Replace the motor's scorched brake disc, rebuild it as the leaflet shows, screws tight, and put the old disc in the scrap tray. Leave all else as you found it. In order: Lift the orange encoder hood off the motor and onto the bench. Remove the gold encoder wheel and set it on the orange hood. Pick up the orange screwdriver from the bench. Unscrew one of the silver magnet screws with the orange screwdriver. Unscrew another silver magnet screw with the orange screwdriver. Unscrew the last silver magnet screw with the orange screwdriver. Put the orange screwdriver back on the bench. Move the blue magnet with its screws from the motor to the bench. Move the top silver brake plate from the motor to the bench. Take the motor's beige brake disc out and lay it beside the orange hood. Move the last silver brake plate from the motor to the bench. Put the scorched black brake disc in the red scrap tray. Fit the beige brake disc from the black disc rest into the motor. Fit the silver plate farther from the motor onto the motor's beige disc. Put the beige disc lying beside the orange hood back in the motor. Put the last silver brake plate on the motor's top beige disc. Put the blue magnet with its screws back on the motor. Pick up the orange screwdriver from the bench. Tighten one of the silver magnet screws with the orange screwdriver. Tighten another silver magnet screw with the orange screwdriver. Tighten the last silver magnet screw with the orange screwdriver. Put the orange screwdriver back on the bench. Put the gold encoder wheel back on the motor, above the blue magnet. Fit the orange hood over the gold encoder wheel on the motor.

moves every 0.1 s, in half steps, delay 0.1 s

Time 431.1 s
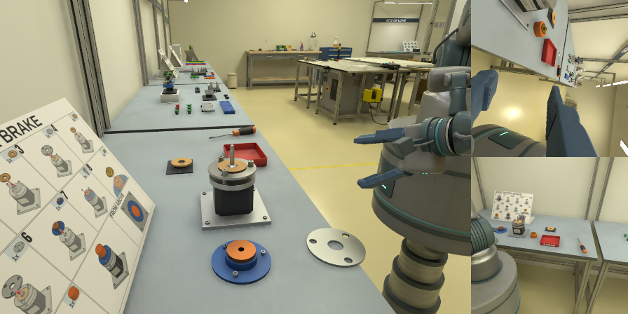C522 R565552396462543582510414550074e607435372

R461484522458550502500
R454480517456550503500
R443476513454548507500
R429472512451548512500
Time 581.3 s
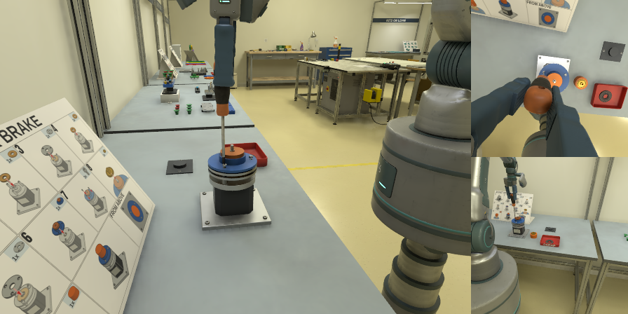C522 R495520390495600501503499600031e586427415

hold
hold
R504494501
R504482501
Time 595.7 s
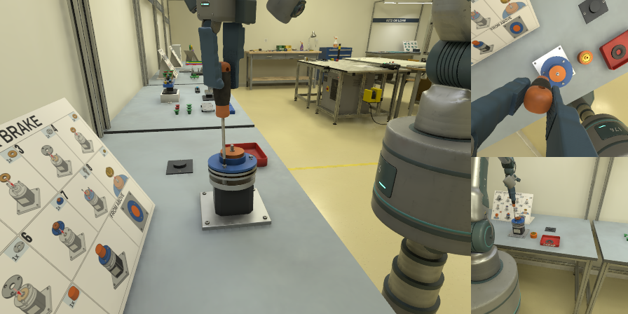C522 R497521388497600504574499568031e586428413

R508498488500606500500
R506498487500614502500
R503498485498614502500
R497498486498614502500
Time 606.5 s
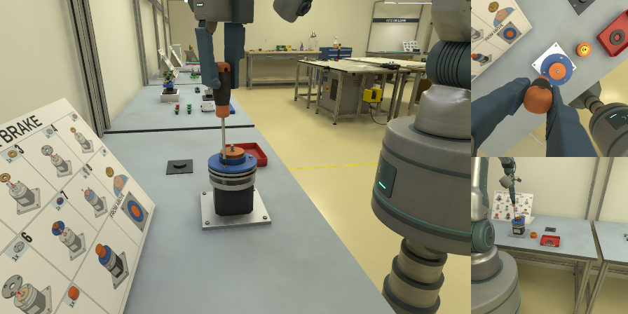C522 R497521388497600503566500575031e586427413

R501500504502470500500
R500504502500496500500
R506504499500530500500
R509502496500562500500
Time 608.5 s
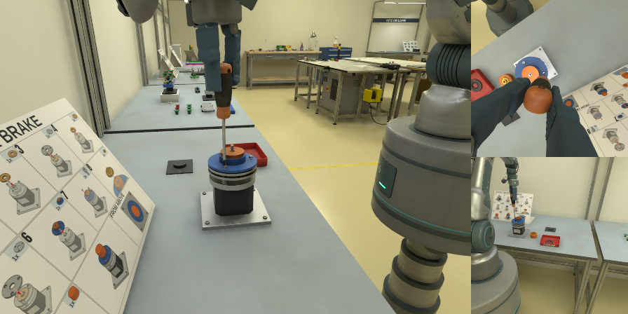C522 R491522384503600495420499439031e578433413

R502498518504612501500
R503498518504612501500
R507498517504614501500
R509500517504614499500
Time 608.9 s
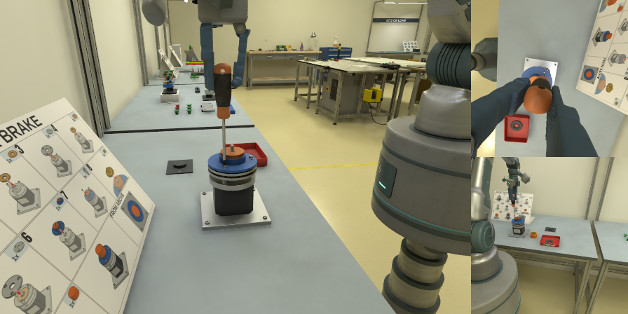C522 R491521387498600494402499522031e581431415

R513500514504612499500
R513500512504606497500
R510500508504566497500
R507500505502522498500
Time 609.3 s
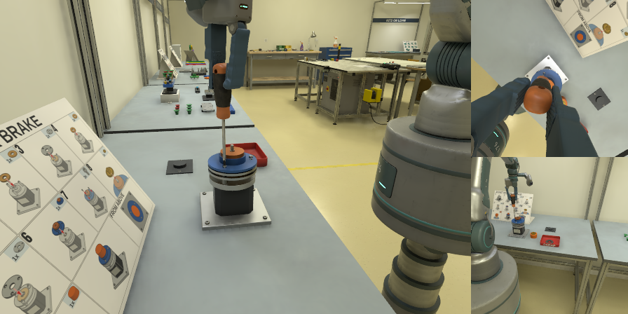C522 R492521389495600497441499580031e584429415

R505500503
hold
hold
R504496501
R502492500502490498500
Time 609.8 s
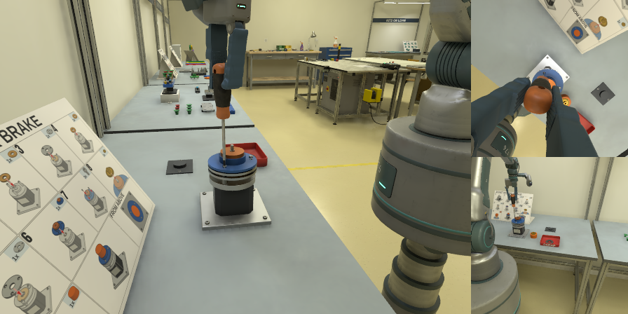C522 R492521389495600497442500581031e584429415

R497492496502450498500
R495494493502406500500
R494498489500386500500
R496496489498384500500
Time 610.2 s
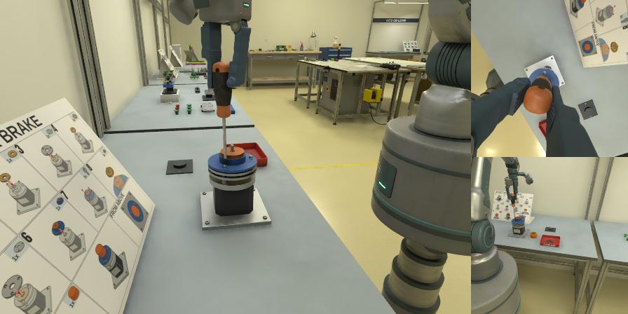C522 R491521387499600497406500534031e581431414

R500496488498384500500
R502498487498384500500
R506498487498384500500
R509498486496386501500
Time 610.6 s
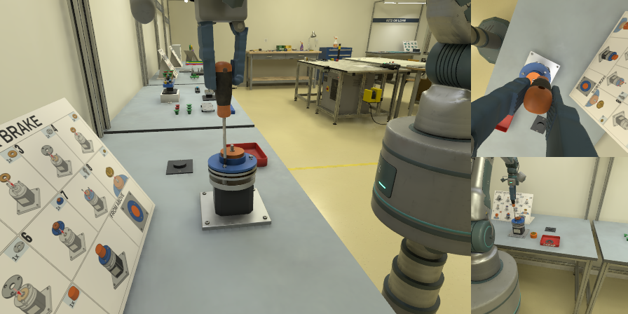C522 R491521384502600497414501449031e578433412

R512496489496386501500
R513498493498384498500
R516496497498384498500
R518496498498384498500
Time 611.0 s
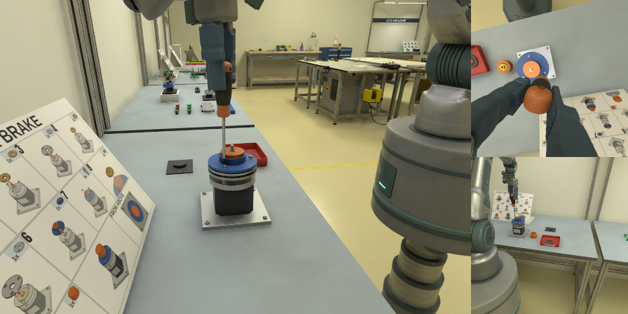C522 R493521382505600499485500401031e579433411

R519496502500384500500
R517496505500384498500
R516496507500384498500
R514496511500384498500
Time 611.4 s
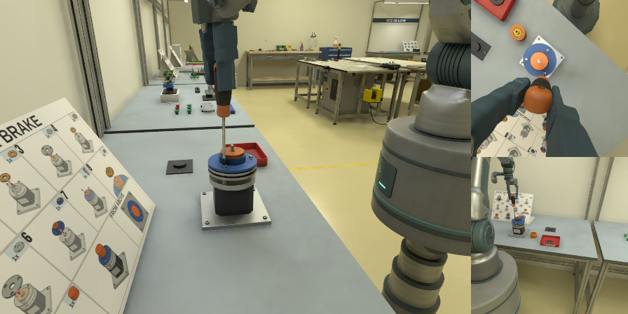C522 R496521382504600503567500426031e581431410

R513496514500384498500
R509496515500384498500
R507498517500384498500
R503498518500384500500
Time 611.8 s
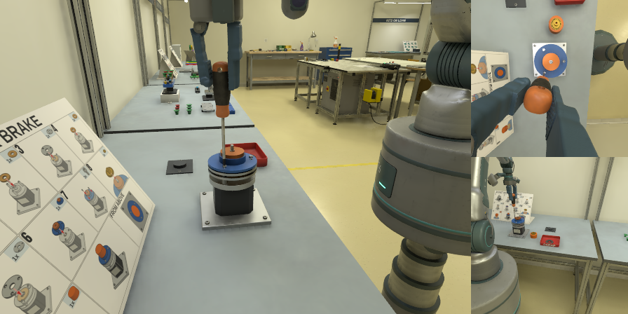C522 R498521385501600505600499505031e584429412

R499496516500386500500
R499496515500390500500
R498498513500412500500
R498498509500442500500
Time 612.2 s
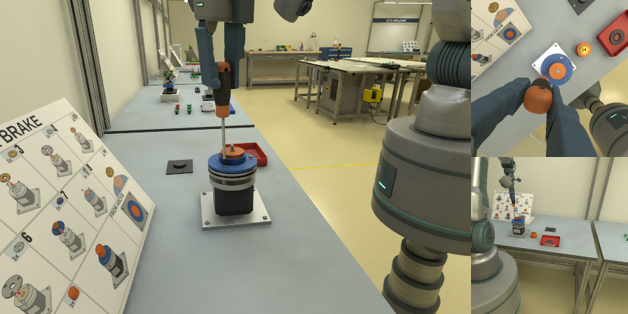C522 R497521388497600503566499575031e586428413

R501500504500470500500
R502502502500496500500
R506502499502530500500
R509500494502562500500
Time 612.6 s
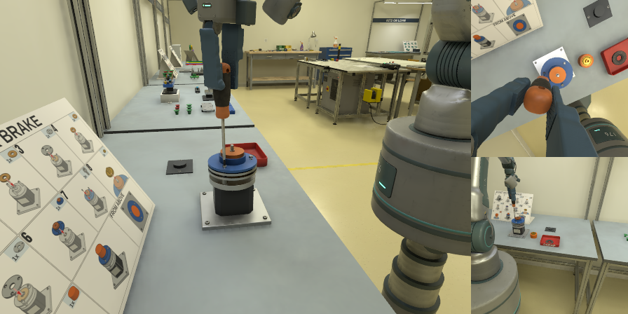C522 R497521388497600504564499577031e586428413

R509500492500588500500
R508498488500606500500
R506498487500612500500
R501498485500614502500
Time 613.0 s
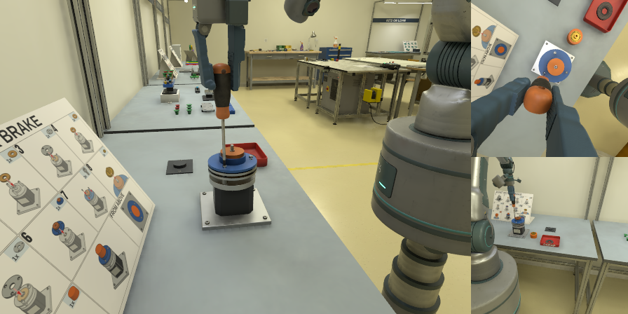C522 R498522385500600506599499512031e584429411

R498498488498614502500
R496498489498614502500
R492498491498614502500
R491498494501614504500
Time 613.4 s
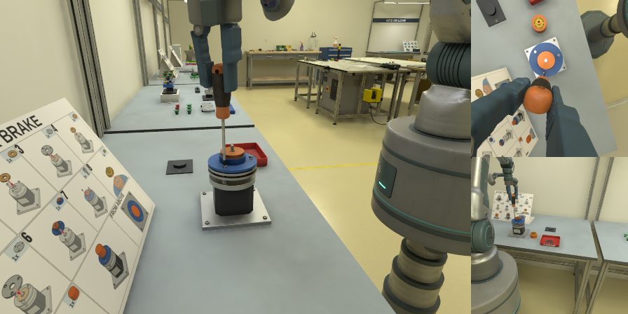C522 R496522382505600504573499432031e581432410

R489498496501614504500
R488498500501614504500
R487498505501614504500
R487498509501612504500
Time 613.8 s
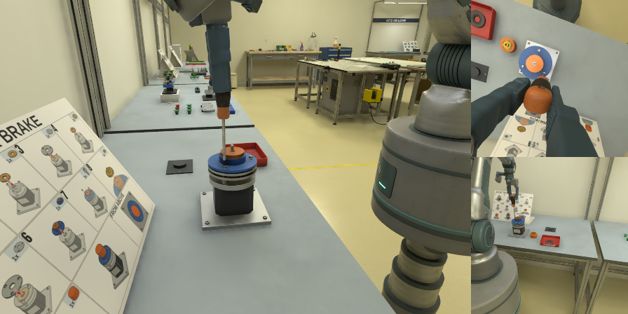C522 R493522382506600499495499400031e578434411

R490498510503612504500
R490498512505614503500
R493498516504614501500
R497498517504614501500
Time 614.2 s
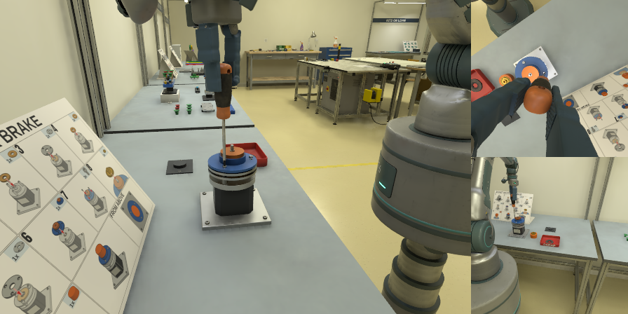C522 R491522384503600495420500439031e578434413

R502498518504614501500
R503498518504612501500
R507498517504612499500
R509498515504614499500
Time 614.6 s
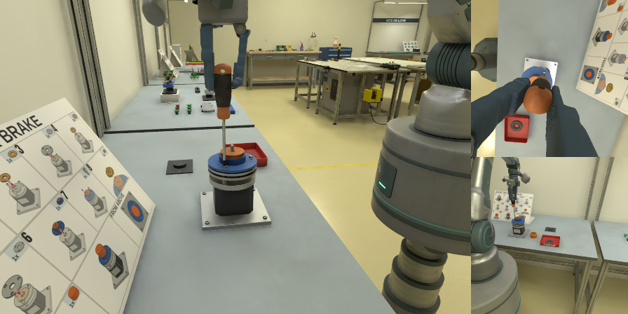C522 R491522387498600494402499521031e581431415

R513500514504614499500
R514500511504606497500
R510500508502564498500
R505500505502522498500
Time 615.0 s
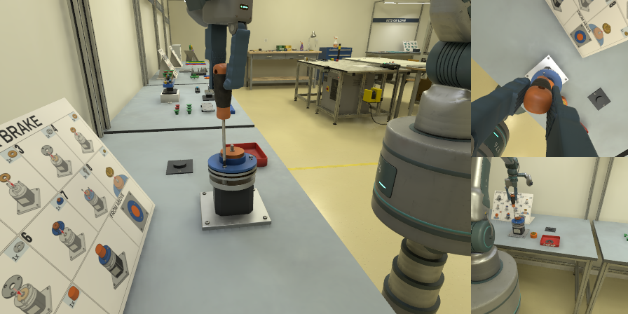C522 R493522389495600497440499580031e584429415

hold
hold
R504496501
R502492500502490498500
